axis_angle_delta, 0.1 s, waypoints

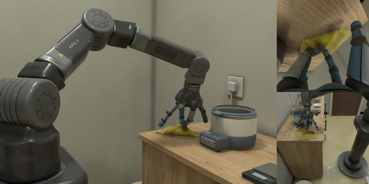R 611 143 850, 7 33 -94, 19 92 34, 0, tips 0 -7 149, 96 0 143, 0 9 150, -96 0 143. Camera -87 -696 1148, 50 85 -16, 86 -51 0

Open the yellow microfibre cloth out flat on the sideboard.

position: -2.3 -2.1 1.0; rotation: -0.32 0.04 0.95 6.1; gripper: 0.1; thumb: 0.0 1.3 -0.7; index: -0.3 0.0 0.2; middle: 0.0 -2.0 -1.1; ring: 0.4 0.0 0.2
